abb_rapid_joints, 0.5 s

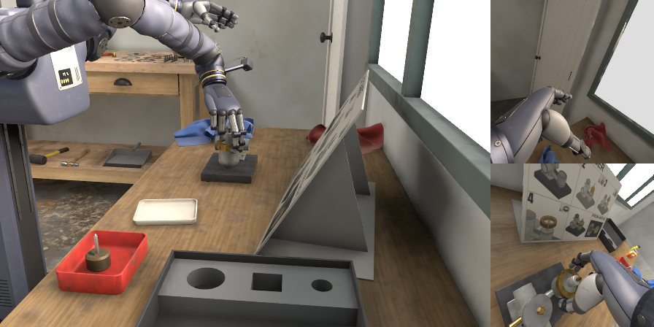R joints 111 11 -118 93 83 -92 134, 554 -83 88, 0 0 -100, 55 -84 0, 66, tips 14 6 124, 24 86 126, 6 87 126, -10 42 57, -22 41 52. L joints -24 133 49 142 54 -93 173, 489 242 346, 86 -15 -49, -30 -93 -23, 96, tips 15 12 123, 21 -106 124, 4 -106 125, -13 -107 122, -28 -104 102. Torso joints 573. Base. Camera 719 -1099 396, -12 94 -33, 99 13 1
T_ROB_R: MoveAbsJ [110.9,11.0,-118.4,92.7,83.4,-91.7,134.3], vmax, fine, tool0;
T_ROB_R: g_MoveTo 65.7;
T_ROB_R: Set_thumb [14.0,5.9,124.4];
T_ROB_R: Set_index [24.0,86.3,125.6];
T_ROB_R: Set_middle [6.1,86.9,126.0];
T_ROB_R: Set_ring [-10.0,42.5,57.2];
T_ROB_R: Set_little [-21.9,41.5,52.0];
T_ROB_L: MoveAbsJ [-24.1,133.4,48.7,141.9,54.4,-92.9,172.5], vmax, fine, tool0;
T_ROB_L: g_MoveTo 96.0;
T_ROB_L: Set_thumb [15.0,12.0,123.1];
T_ROB_L: Set_index [21.1,-105.6,124.2];
T_ROB_L: Set_middle [4.0,-106.2,125.3];
T_ROB_L: Set_ring [-12.6,-106.9,121.5];
T_ROB_L: Set_little [-28.1,-104.4,102.2];
Set_torso [573.2];
Set_base [0.0,0.0,0.0];

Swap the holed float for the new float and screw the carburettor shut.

T_ROB_R: MoveAbsJ [114.5,29.2,-121.4,110.3,64.1,-57.4,87.2], vmax, fine, tool0;
T_ROB_R: g_MoveTo 65.3;
T_ROB_R: Set_thumb [14.2,6.6,124.4];
T_ROB_R: Set_index [24.0,87.2,125.6];
T_ROB_R: Set_middle [6.1,86.9,125.0];
T_ROB_R: Set_ring [-10.0,41.1,63.0];
T_ROB_R: Set_little [-20.9,38.9,58.1];
T_ROB_L: MoveAbsJ [-24.0,133.4,48.7,141.8,54.6,-92.9,172.4], vmax, fine, tool0;
Set_torso [572.1];
